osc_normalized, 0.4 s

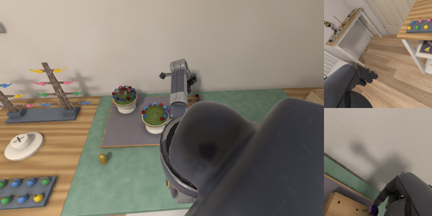R 304 -791 94, -32 -13 -94, 31 -95 3, 7, tips 15 30 124, 15 61 125, 6 44 71, -10 40 63, -21 39 57. L 422 442 295, 0 0 -100, -100 0 0, 96, tips 15 12 123, 21 -106 124, 4 -106 125, -13 -107 122, -28 -104 102. Base. Head -60 43. Camera 74 -73 638, 36 -63 -68, -87 -50 0

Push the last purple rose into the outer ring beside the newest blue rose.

[0.060, 0.400, 0.302, -0.272, -0.014, -0.011, 0.92, 0.000, 0.000, 0.000, 0.000, 0.000, 0.000, 0.000, 0.000, 0.000, 0.000, 0.000, 0.000, 0.000, 0.000, 0.000, 0.000, 0.003, -0.001, 0.000, 0.000, 0.000, -1.00, 0.000, 0.000, 0.000, 0.000, 0.000, 0.000, 0.000, 0.000, 0.000, 0.000, 0.000, 0.000, 0.000, 0.000, 0.000, 0.000, 0.000, 0.000, 0.000, 0.000]
